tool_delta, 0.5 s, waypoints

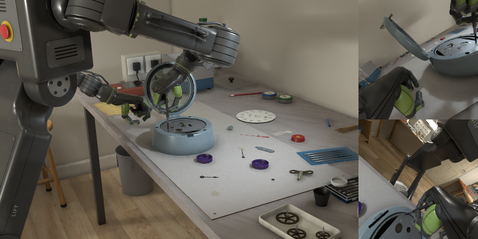R -60 436 1309, -10 99 1, -86 -8 -51, 0, tips 17 36 106, 19 53 108, 6 45 63, -10 43 55, -22 42 50. L -152 528 1491, 36 93 -8, -88 31 -36, 3, tips 17 -34 107, 18 -60 107, 6 -43 74, -10 -40 66, -21 -39 59. Base. Camera 554, -1 33 94, 100 4 0

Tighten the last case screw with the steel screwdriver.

R501495500507490617501t502512494i503488492m500499500r500500500l500500500 L500500501500500500501t500500500i500500500m500500500r500500499l500500500 B500500500
